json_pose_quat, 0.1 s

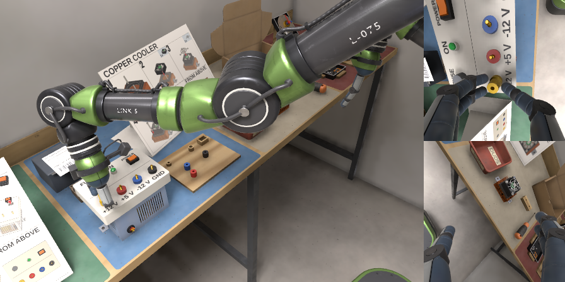R 491 -79 172, 57 14 -81, 80 -30 51, 126, tips 0 -75 146, 12 74 147, -12 74 147. L 525 660 145, 23 0 -97, -97 2 -23, 21, tips 0 20 145, 12 -18 147, -12 -19 146. Base. Camera -64 722 703, 66 -41 -63, -57 -82 -7
{"right": {"position": [0.491, -0.079, 0.172], "rotation": [0.122, 0.755, 0.579, 0.284], "gripper": 0.126, "thumb": [0.000, -0.075, 0.146], "index": [0.012, 0.074, 0.147], "middle": [-0.012, 0.074, 0.147]}, "left": {"position": [0.525, 0.660, 0.145], "rotation": [0.083, -0.696, 0.709, -0.083], "gripper": 0.021, "thumb": [0.000, 0.020, 0.145], "index": [0.012, -0.018, 0.147], "middle": [-0.012, -0.019, 0.146]}, "base": [0.000, 0.000, 0.000]}

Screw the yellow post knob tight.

{"left": {"position": [0.524, 0.658, 0.145], "rotation": [0.100, -0.879, 0.463, -0.052], "gripper": 0.022, "index": [0.012, -0.019, 0.147]}}
